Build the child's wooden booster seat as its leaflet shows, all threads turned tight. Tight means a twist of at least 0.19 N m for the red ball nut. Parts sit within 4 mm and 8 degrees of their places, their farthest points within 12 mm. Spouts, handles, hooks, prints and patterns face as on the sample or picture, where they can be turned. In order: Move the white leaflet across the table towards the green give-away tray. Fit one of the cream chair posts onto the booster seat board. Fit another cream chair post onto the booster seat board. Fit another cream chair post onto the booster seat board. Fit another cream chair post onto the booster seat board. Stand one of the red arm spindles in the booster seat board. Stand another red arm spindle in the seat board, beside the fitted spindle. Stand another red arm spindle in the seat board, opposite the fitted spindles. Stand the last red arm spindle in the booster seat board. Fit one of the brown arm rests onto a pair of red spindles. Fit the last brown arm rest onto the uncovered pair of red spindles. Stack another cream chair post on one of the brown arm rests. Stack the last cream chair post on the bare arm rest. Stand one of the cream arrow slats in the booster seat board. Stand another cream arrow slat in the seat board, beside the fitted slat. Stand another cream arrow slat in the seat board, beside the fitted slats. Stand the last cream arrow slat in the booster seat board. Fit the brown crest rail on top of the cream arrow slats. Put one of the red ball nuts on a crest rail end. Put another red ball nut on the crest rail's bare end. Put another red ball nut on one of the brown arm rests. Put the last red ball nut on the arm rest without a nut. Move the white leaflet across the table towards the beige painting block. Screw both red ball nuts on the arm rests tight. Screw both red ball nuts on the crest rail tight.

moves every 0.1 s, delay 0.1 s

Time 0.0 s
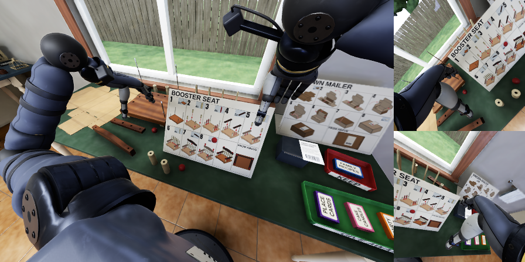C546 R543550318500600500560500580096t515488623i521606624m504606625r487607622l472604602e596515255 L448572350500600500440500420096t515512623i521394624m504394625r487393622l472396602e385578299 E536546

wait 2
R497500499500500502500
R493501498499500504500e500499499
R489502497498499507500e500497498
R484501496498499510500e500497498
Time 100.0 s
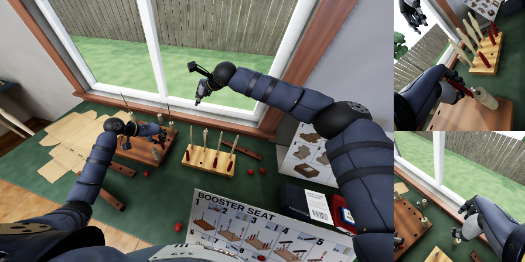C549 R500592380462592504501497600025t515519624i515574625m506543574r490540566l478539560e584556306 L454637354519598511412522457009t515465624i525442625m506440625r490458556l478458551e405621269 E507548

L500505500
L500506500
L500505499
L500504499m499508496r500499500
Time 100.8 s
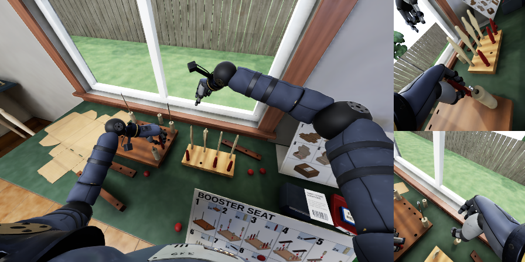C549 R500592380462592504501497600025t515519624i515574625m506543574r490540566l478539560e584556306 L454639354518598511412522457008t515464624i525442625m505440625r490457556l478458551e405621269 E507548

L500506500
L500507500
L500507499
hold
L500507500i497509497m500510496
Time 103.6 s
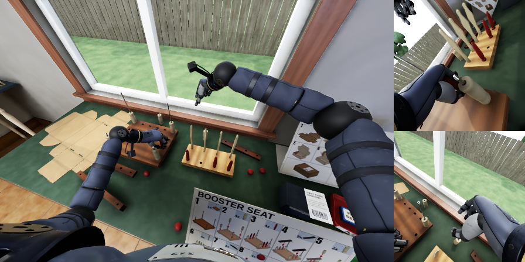C548 R500592381462592504501496600025t515519624i515574625m506543574r490540566l478539560e584556307 L453648355519597513412523457005t516461624i523445625m506439625r490457556l478458551e407623266 E507548

L500517499
L500520499
L500521499
L500521499
hold
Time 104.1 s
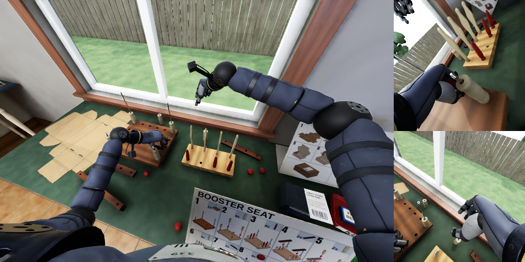C548 R500592381462592504501496600025t515519624i515574625m506543574r490540566l478539560e584556307 L453650355519597513412523457005t516461624i523445625m506439625r490457556l478458551e408624266 E507548

hold
hold
L500519499
L500519498
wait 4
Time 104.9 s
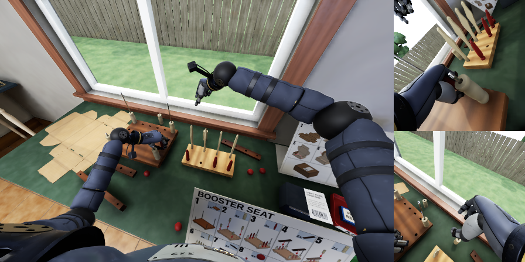C548 R500591381462592504501496600025t515519624i515574625m506543574r490540566l478539560e584556307 L453650355519597514412523457005t516461624i523445625m506439625r490457556l478458551e408624266 E507548

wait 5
L501519498
hold
hold
L500509499t500492498i500503499m500504499
L501500500t501500500i500499500m500501500
L501499501t500502500i500498500m500499499
L500499500t500502500i500497500m500498499
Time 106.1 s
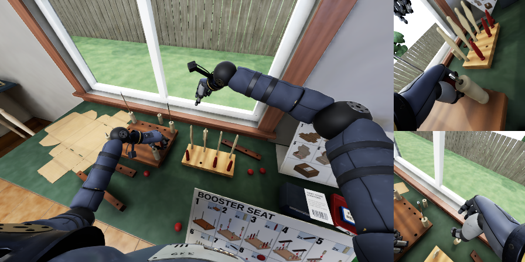C549 R500592380462592504501497600025t515519624i515574625m506543574r490540566l478539560e584556306 L454650354518598512412521457006t516462624i524445625m506438626r490457556l478458551e407623265 E507548

Lt500503499i500496500m500496499
Lt500509500i500490500m500493500r500501502l500501501
Lm500493500r500503503l501503503
Lt499507501m500497501r500502506l501502505
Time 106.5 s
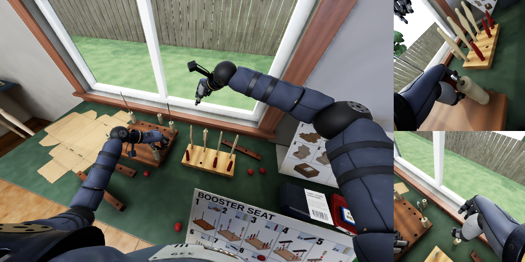C549 R500592380462592504501497600025t515519624i515574625m506543574r490540566l478539560e584556306 L454649353518598511412521457020t516469624i523437625m506432625r490458557l478459551e407623265 E507548

R500499500 L500499500m500501500r500501504
R500490499 L499490499m500503500
R500479500 L497479498t500502500i500498501m500501500r500500502l500499503
R500467500 L496466501t500502500r500500502
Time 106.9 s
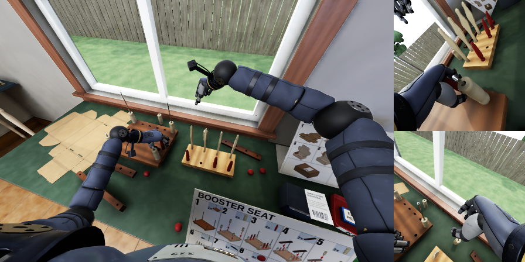C549 R500590380462592504501497600025t515519624i515574625m506543574r490540566l478539560e584555306 L453648353518598511412521457027t515474625i523433625m506431625r490459562l478461556e407623265 E507548

R500457500 L498456507500501500500m500499500r500500502
R500453500e495473500 L502452514500502500500r500500502l500500501e500486530
R500456500 L506452520500502500500r500500502e505484537
R501467500 L511452522499503499500r500500502
